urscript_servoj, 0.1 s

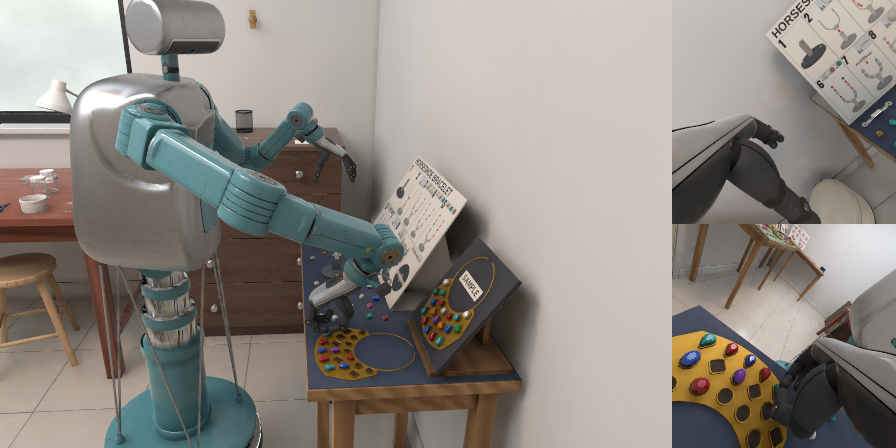R joints 80 46 -100 69 105 -97 -151, 419 -359 8, 0 0 -100, -99 12 0, 0, tips 18 37 106, 19 52 107, 6 43 74. L joints 30 34 -10 126 30 -101 27, 479 279 158, 0 0 -100, -100 0 0, 96, tips 15 12 123, 21 -106 124, 4 -106 125. Torso joints 299. Base. Camera 360 -1212 581, 8 93 -36, 100 -8 2
servoj([1.3928, 0.7960, -1.7402, 1.1982, 1.8293, -1.6958, -2.6384]) # right
rq_move(255) # right
set_thumb([0.018, 0.037, 0.106]) # right
set_index([0.019, 0.052, 0.107]) # right
set_middle([0.006, 0.043, 0.074]) # right
servoj([0.5228, 0.5981, -0.1673, 2.2002, 0.5285, -1.7659, 0.4679]) # left
rq_move(0) # left
set_thumb([0.015, 0.012, 0.123]) # left
set_index([0.021, -0.106, 0.124]) # left
set_middle([0.004, -0.106, 0.125]) # left
set_torso([0.299])
set_base([0.000, 0.000, 0.0000])

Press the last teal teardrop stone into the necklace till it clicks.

servoj([1.3725, 0.7825, -1.7412, 1.1706, 1.8229, -1.6811, -2.6554]) # right
set_thumb([0.018, 0.041, 0.106]) # right
set_index([0.019, 0.051, 0.107]) # right
set_middle([0.006, 0.044, 0.074]) # right
servoj([0.5272, 0.5959, -0.1716, 2.1964, 0.5261, -1.7670, 0.4681]) # left
